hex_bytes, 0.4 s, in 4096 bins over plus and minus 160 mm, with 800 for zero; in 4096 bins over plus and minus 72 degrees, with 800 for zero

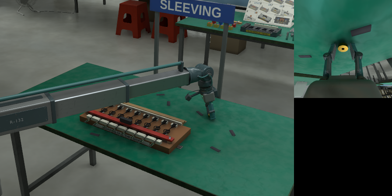R 319 884 1593, 24 97 3, -13 0 99, 42. Base. Camera 903, 0 45 89, 100 -1 0

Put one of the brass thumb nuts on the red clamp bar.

80080080080480080CDB8800800800
